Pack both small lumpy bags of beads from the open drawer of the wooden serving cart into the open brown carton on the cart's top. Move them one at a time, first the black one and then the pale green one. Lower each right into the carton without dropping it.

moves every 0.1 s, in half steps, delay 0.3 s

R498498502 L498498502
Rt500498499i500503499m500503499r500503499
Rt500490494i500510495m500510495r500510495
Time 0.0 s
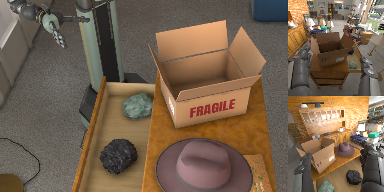C545 R417733575584507447446508416126t500425645i523574647m500574647r477574647e336669656 L549726674490529405401502512126t500576645i523426647m500426647r477426647e544714817

Rt500481487i500520489m500520489r500520489
Rt500476482i500522486m500522486r500522486
Rt500480484i500520486m500520486r500520486
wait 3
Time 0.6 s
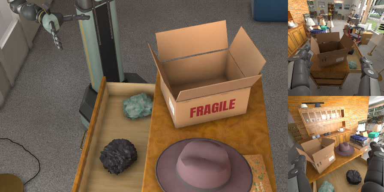C545 R417733575584508447446508416126t500408634i523593636m500593636r477593636e336669656 L549726674490529405401502512126t500576645i523426647m500426647r477426647e544714817

hold
Rt500499499e486510508
Re468524518
Re459534524
Re458538526
Re460540525
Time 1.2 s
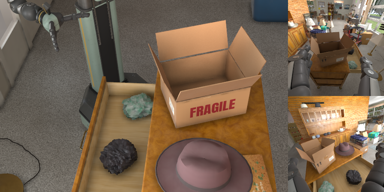C545 R417733575584508447446508416126t500398625i523602629m500602629r477602629e335670657 L549726674489529405401502512126t500576645i523426647m500426647r477426647e544714817

Re463540523
Re463542523
R498500502e465544522
Re468546520
Re470546519
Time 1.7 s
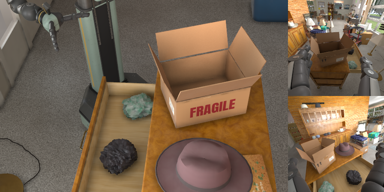C545 R417733575585507447447508416126t500398625i523602629m500602629r477602629e324680663 L549726674489529405401502512126t500576645i523426647m500426647r477426647e544714817

Re472548517
Re475548515
Re475552515
Re480550510
R500506500502504502500t500503503i500496502m500496502r500496502e487536506
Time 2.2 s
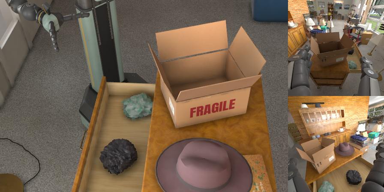C545 R417733575585507447447508416126t500398625i523602629m500602629r477602629e315693668 L549726674489529405401502512126t500576645i523426647m500426647r477426647e544714817

R505518495501508504500t500505504i500495503m500495503r500495503
R517538487504512509500t500505505i500495503m500495503r500495503
R527560477509520514500t500505504i500495503m500495503r500495503 L502500502
R530572471511526518500t500504504
R532578470512528521500t500501501i500498501m500498501r500498501
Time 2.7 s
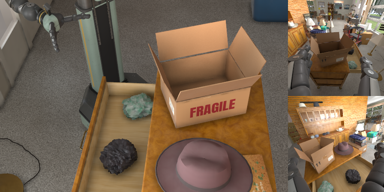C545 R417735574583509445444508417126t500400627i523598631m500598631r477598631e310704670 L549726674489529405401502512126t500576645i523426647m500426647r477426647e544714817

R537580468514530521500t500505504i500497502m500497502r500497502
R537578468517530520500t500501501i500499500m500499500r500499500
R535578468517530518500t500504503i500498501m500498501r500498501
R534576470517530516500t500499500i500500499m500500499r500500499
R536576470517530516500t500499500i500501500m500501500r500501500
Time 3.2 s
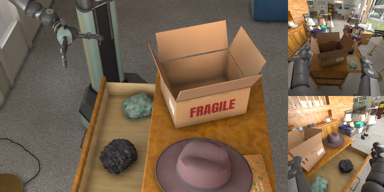C545 R426755566565528430426505433126t500404631i523594634m500594634r477594634e315707651 L550726674490529405401502512126t500576645i523426647m500426647r477426647e544714817

R537576468517532516500
R537576467520532514500
R537576467520532512500t500501500e632606408
R537576467520532512500e642584422
R539576467520532510500e643554436
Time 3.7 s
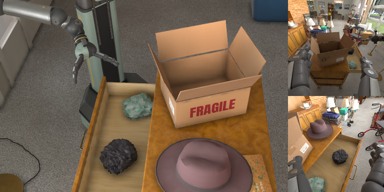C545 R436777557538549421410502457126t500405632i523593634m500593634r477593634e330731622 L549726674490529405401502512126t500576645i523426647m500426647r477426647e544714817

R539580469521532508500e635512447 L497498504
R535578468519532508500e623482455
R531578465517532507500e615478465
R530586463519532506500e612484477
R528590463518530503500e604496488
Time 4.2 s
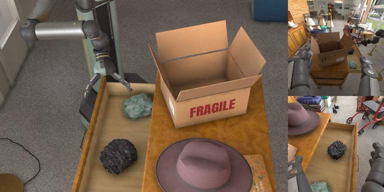C545 R446799548510566426401498485126t500406632i523594634m500594634r477594634e365750602 L550726674490529405401502512126t500576645i523426647m500426647r477426647e544714818

R520588461516526501500e590514499
R511576465512522500500
R503558476508514500500
R498534487504506499500
R495514495
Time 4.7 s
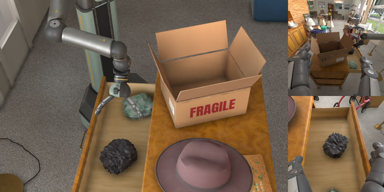C545 R454823538487577438401494513126t500406632i523594634m500594634r477594634e393747597 L550726674490529405401502512126t500576645i523426647m500426647r477426647e544714818

hold
hold
hold
hold
hold
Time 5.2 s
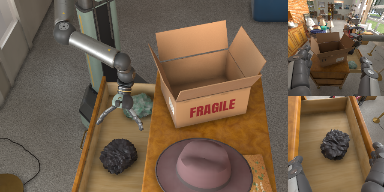C545 R455832534483580442402493519126t500406632i523594634m500594634r477594634e399751598 L549726674489529405401502512126t500576645i523426647m500426647r477426647e543714818

R497498504
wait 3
R497512495500504500500
R494528489500508500500
R492552480500510500500
R489570473500514500500
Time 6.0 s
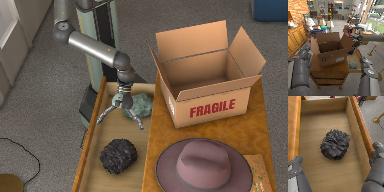C545 R455832534483580442402493519126t500406632i523594634m500594634r477594634e399751598 L549726674489529405401502512126t500576645i523426647m500426647r477426647e544714818

R490582469500510500500
R490582469498504500500
R489570473498502500500
R490554478
R493540484
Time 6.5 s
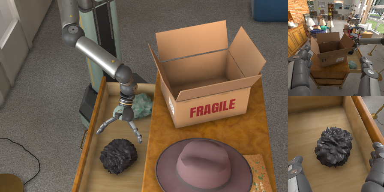C545 R453848528477580444404492529126t500406632i523594634m500594634r477594634e409758601 L550726674490529405401502512126t500576645i523426647m500426647r477426647e544714818

R494530489
R495514495
hold
R498498502
R498498502t500501501
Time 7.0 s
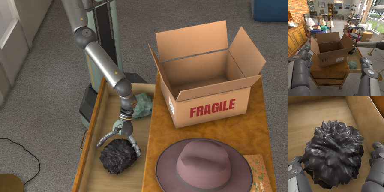C545 R451862522476580444405492530126t500406632i523594634m500594634r477594634e419765607 L549726674489529405401502512126t500576645i523426647m500426647r477426647e543714818

Rt500505504i500496502m500496502r500496502
Rt500508506i500493505m500493505r500493505
Rt500511508i500490507m500490507r500490507
Rt500512508i500489507m500489507r500489507
Rt500512507i500488507m500488507r500488507
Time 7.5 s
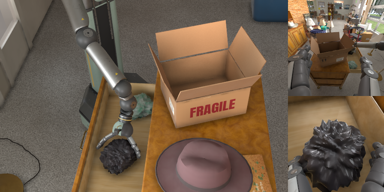C545 R451863522477580444405493529126t500407633i523593635m500593635r477593635e420766607 L550726674489529405401502512126t500576645i523426647m500426647r477426647e543714818

Rt500512506i500488506m500488506r500488506
Rt500511504i500489504m500489504r500489504
Rt500509503i500489503m500490503r500490503
Ri500491502m500491501r500491501
Rt500503501i500490501m500490500r500490500
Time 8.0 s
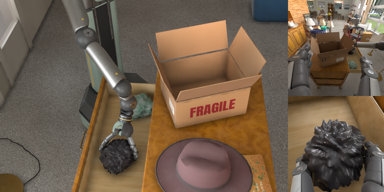C545 R451863522477580444405493529126t500420642i523579644m500578644r477578644e420766607 L550726674489529405401502512126t500576645i523426647m500426647r477426647e544714818

Rt500492497i500488501m500489500r500489500
Ri500487501m500488500r500489500
Ri500486501m500487501r500489500
Ri500486500m500487500r500488500
Ri500487500m500487500r500488500
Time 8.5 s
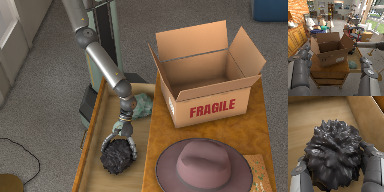C545 R451863522477580444405493529124t500422643i523567646m500564646r477562647e419766607 L550726674489529405401502512126t500576645i523426647m500426647r477426647e544714818

Ri500487500m500488500r500488500
Ri500486501m500487500r500488500
Ri500486501m500487501r500488500
Ri500498501m500487500r500488500
Rm500488500r500488500
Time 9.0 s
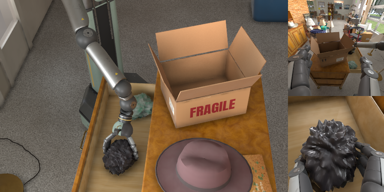C545 R451863522476580444405493530119t500413639i523554646m500550646r477547646e420766607 L550726674489529405401502512126t500576645i523426647m500426647r477426647e544714818

Rt500508504i500499500m500498500r500493500
Rt500522510i500493500m500496499r500497499
Rt500532513i500487500m500491499r500493499
Rt500539512i500483499m500486498r500488497
Rt500536508i500482499m500484498r500485497
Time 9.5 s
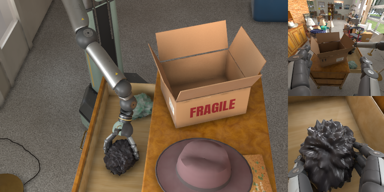C545 R451863522476579444405493530112t500412638i523551647m500542647r477537647e420766607 L550726674489529405401502512126t500576645i523426647m500426647r477426647e544714818

Rt500532505i500483499m500485499r500485498
Rt500531502i500483498m500484498r500484498
Rt500530500i500482498m500483498r500483497
Rt500530499i500481498m500483497r500482497
Rt500530499i500480498m500482497r500480497
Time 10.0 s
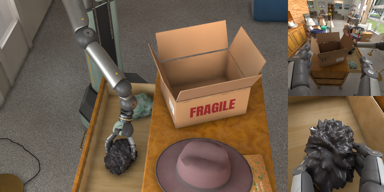C545 R451863522477580444405493529086t500433647i523543647m500537646r477535646e419766607 L550726674489529405401502512126t500576645i523426647m500426647r477426647e544714818

Rt500529498i500480497m500481497r500480496
Rt500529498i500481497m500481497r500480496
Rt500528497i500481496m500482496r500480495
Rt500528497i500481496m500482496r500480495
Rt500528497r500480495
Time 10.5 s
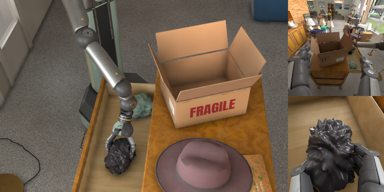C545 R451863522477580444405493529068t500444646i523535647m500530646r477529647e419766607 L550726674489529405401502512126t500576645i523426647m500426647r477426647e544714818

Ri500482496m500483495r500480495
Rt500527498i500482496m500483496r500480495
Rt500527498r500480495
R500496502i500483496m500483496
R499486504t500528497i500483496r500481495
R499468504500498500500r500481495
R499442506i500483496m500484495
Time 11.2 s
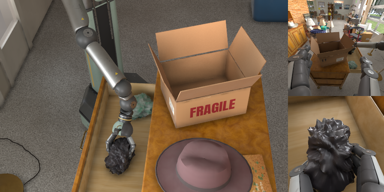C545 R451863522476579444405493530057t500449645i523528647m500523647r477523647e420766607 L550726674489529405401502512126t500576645i523426647m500426647r477426647e544714818

R503420507500498500500t500528497m500484495r500482494
R504408509500496500500t500528497r500482494
R506402511500496500500m500484495
R508400512500496500500
R508406510500496500500t500527497
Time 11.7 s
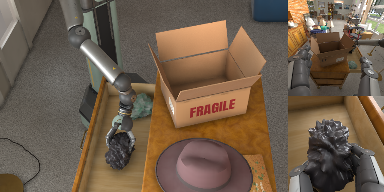C545 R451852523477579444404492528054t500450644i523526647m500521647r477520647e412759602 L550726674489529405401502512126t500576645i523426647m500426647r477426647e543714818

R508414510500496500500
R508428510500496500500
R505448507t500526498
R501468504500498500500
R500486502r500484495
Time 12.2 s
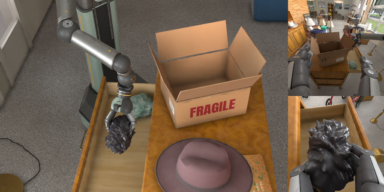C545 R454826525480579442403492524054t500450644i523526647m500521647r477519647e404747597 L549726674489529405401502512126t500576645i523426647m500426647r477426647e544714818

hold
hold
R503482505498498500500
R509462508
R512436511498496500500i500485496m500485496
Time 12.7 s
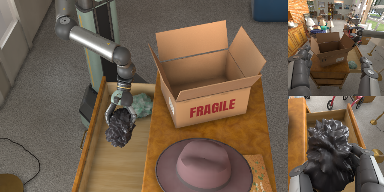C545 R455819526481579442403492522054t500450644i523526647m500521647r477520648e403744597 L549726674489529405401502512126t500576645i523426647m500426647r477426647e544714818

R516416513498492500500t500525498e505452497
R517404516498492500500e505424493
R519400518498490500500m500485495e506408499
R523396519500488500500e507402505
R525398519500488500500e512406511
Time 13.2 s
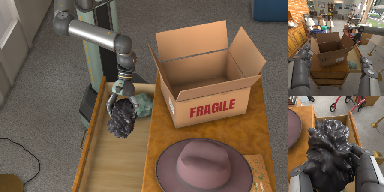C545 R459804528484578440402493517054t500450644i523526647m500521647r477520648e402737596 L549726674489529405401502512126t500576645i523426647m500426647r477426647e543714818

R528400522500486498500e511412514
R534402525500486498500t500524498e506414522
R538404526498484498500e511414527
R541406528498482498500e512416531
R545410531501480496500e513418535
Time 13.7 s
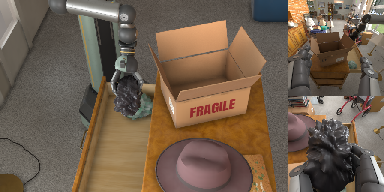C545 R466776533492578438400494505054t500450644i523526647m500521647r477520648e403712598 L550726674489529405401502512126t500576645i523426647m500426647r477426647e543714818

R550414534501478496500e512430535
R558422538501474496500e511454527
R563432541503472496500e513472519
R572442547503470494500e515480515
R578458550505468495500e518486514
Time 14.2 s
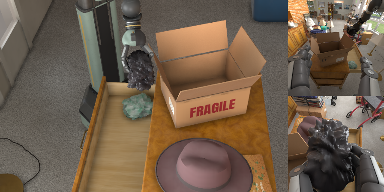C545 R480752541506578437401496486054t500450644i523526647m500521647r477520648e405689606 L550726674489529405401502512126t500576645i523426647m500426647r477426647e543713818

R581478555505466495500
R581498555505466495500
R579520552507466495500
R576534550509468498500
R570550546509472498500
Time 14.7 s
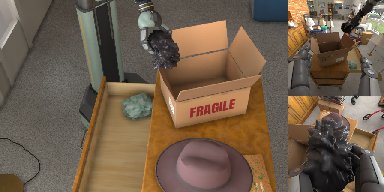C545 R502742555526579445409501458054t500450644i523526647m500521647r477520648e410683610 L550726674489529405401502512126t500576645i523426647m500426647r477426647e544714818

R566560546509474498500
R559570540508476500500
R554574535506478499500
R549582532506478501500
R545586529506480501500
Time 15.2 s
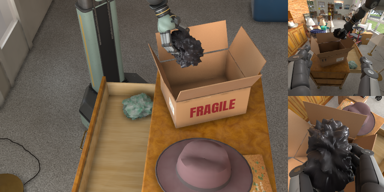C545 R523755568541583461424507435054t500450644i523526647m500521647r477520648e419690609 L550726674489529405401502512126t500576645i523426647m500426647r477426647e544714818

R540588524506484501500
R537590521506486501500
R533590519506486501500
R529594516506488501500
R526598513506488501500
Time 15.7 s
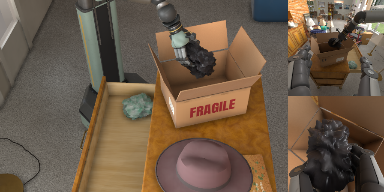C545 R537779576545586474437509423054t500450644i523526647m500521647r477520648e430702608 L550726674489529405401502512126t500576645i523426647m500426647r477426647e544714818

R524596511506490501500
R519590506504492501500
R516582503502492500500
R510566500502494500500
R506554501
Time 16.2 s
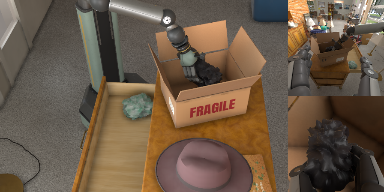C545 R546807580545588484446513417054t500450644i523526647m500521647r477520648e441719611 L550726674490529405401502512126t500576645i523426647m500426647r477426647e543713818

R504536501502498500500
R502524500t500523499i500486497m500486496r500485496
R500514500t500511503i500501501m500502501r500501501
R498508502t500488504i500530503m500534503r500532503
R496504501t500473499i500541500m500544500r500548500
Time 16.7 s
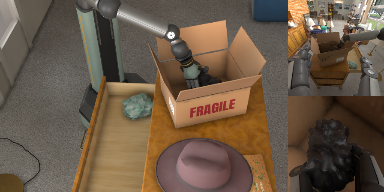C545 R549823581545589488449514415054t500450644i523526647m500521647r477520648e449732615 L550726674489529405401502512126t500576645i523426647m500426647r477426647e543713818

Rt500477497i500544494m500548494r500543496
Rt500482495i500536489m500539489r500536491
Rt500489495i500519493m500519493r500519493
Rt500491495i500504498m500505498r500509496
Rt500496497
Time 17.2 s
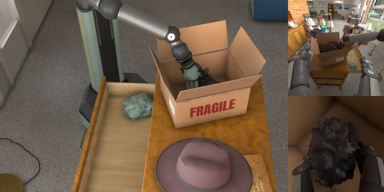C545 R549825581545589488449514415126t500425645i523570648m500569648r477566649e450734617 L550726674489529405401502512126t500576645i523426647m500426647r477426647e544714818

R494496501t500499500m500498501
R494496501t500502501i500498501
Rt500503502m500499500
hold
hold
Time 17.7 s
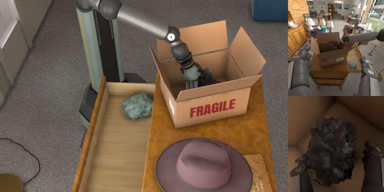C545 R549824581545589488449514415126t500416641i523580643m500580644r477579644e450734616 L550726674489529405401502512126t500576645i523426647m500426647r477426647e544714818

R491480502
R487462502498502500500
R484438501 L496498501
R477420502498502498500
R473402501497504495500
R468394506496504497500
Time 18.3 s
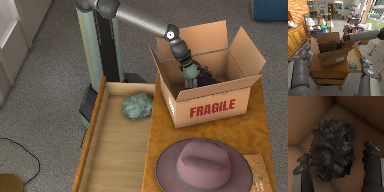C545 R548820580545589487449514415126t500419642i523579644m500579644r477579644e447730614 L550726674489529405401502512126t500576645i523426647m500426647r477426647e544714818

R466392510496504497500
R465392512496506497500
R463398513496506497500
R460396515496504497500t500499499i500501499m500501499r500501499
R455400520496504497500t500495497i500505497m500505497r500505497
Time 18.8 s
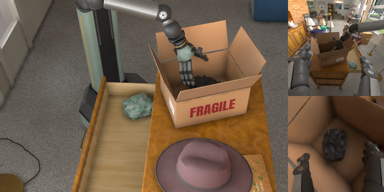C545 R541795581547587483446512417126t500419642i523579644m500579644r477579644e435712608 L550726674489529405401502512126t500576645i523426647m500426647r477426647e543713818

R450402525494506497500t500492494i500508494m500508494r500508494
R441406531492508498500t500489492i500511492m500511492r500511492
R434416534492508498500t500489492i500510493m500511493r500510493
R427428541492508498500m500508495
R417444547492510500500i500504497r500504497
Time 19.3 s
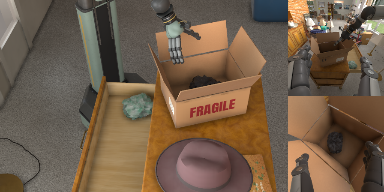C545 R530767586548584476442510419126t500416640i523583642m500582642r477583642e420696607 L550726674489529405401502512126t500576645i523426647m500426647r477426647e544714818

R408468551493512503500
R404494551493512503500
R405520549493512503500
R408542545495512505500e461478511
R417562539499510506500e476484510
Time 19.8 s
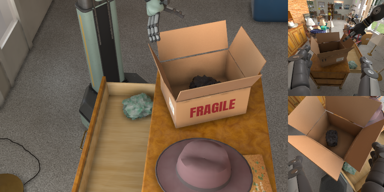C545 R509750597546581465435504424126t500406633i523593635m500593634r477592634e403685608 L550726674489529405401502512126t500576645i523426647m500426647r477426647e544714818

R424574534501510506500e488504498
R430584527501512506500e500516488
R437588520501510506500e511504496
R442592515501508504500e519508496
R447594510501510504500e527528485
